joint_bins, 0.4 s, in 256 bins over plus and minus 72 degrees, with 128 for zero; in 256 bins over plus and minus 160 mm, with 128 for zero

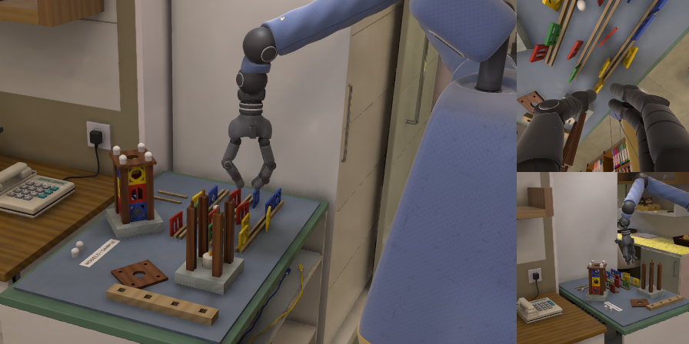R joints 124 41 -132 111 -59 24 -69, 704 -252 175, -9 13 -99, -71 -70 -3, 20, tips 0 -22 177, 15 21 178, -15 21 178. Torso joints 649. Base. Camera -287 1128 930, 53 -75 -39, -81 -58 4

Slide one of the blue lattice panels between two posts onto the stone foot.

126 144 121 123 130 125 89 34 128 128 128 128 128 128 128 128 128 128 128 128 128
